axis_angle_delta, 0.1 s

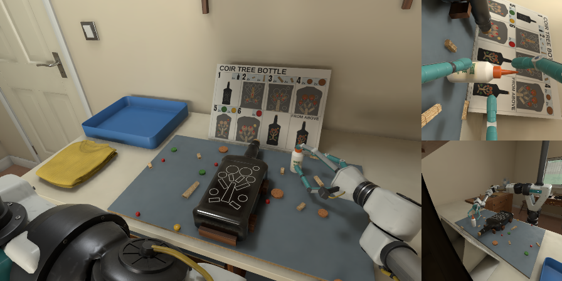R 660 -285 90, 63 76 -17, 52 -25 82, 64, tips 0 -38 200, 33 19 200, -33 19 200. Camera 5 -362 576, 71 43 -55, 48 -87 -7

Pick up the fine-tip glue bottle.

position: 1.8 2.2 -2.0; rotation: -0.46 0.13 -0.88 0.3; gripper: 6.4; thumb: 0.0 0.0 0.0; index: 0.0 0.1 0.0; middle: 0.0 0.1 0.0
